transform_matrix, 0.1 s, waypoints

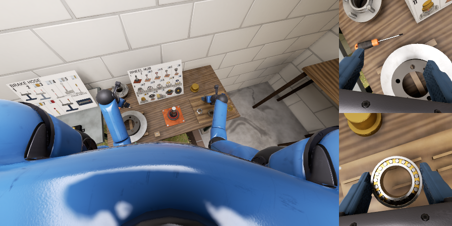R 613 -275 71, 55 13 -82, 22 -97 0, 74. L 428 352 247, 40 15 -91, -29 -91 -28, 94. Base. Camera 91 4 897, 40 3 -92, 8 -100 0
right matrix: 0.802 0.225 0.553 0.613 0.184 -0.974 0.129 -0.275 0.568 -0.002 -0.823 0.071; gripper: 0.074
left matrix: 0.871 -0.293 0.395 0.428 -0.377 -0.913 0.154 0.352 0.316 -0.283 -0.906 0.247; gripper: 0.094
base: 0.000 0.000 0.000

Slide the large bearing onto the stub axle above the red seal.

right matrix: 0.785 0.298 0.543 0.592 0.244 -0.955 0.171 -0.238 0.569 -0.002 -0.822 0.112; gripper: 0.064
left matrix: 0.868 -0.304 0.393 0.427 -0.387 -0.910 0.150 0.352 0.312 -0.282 -0.907 0.247
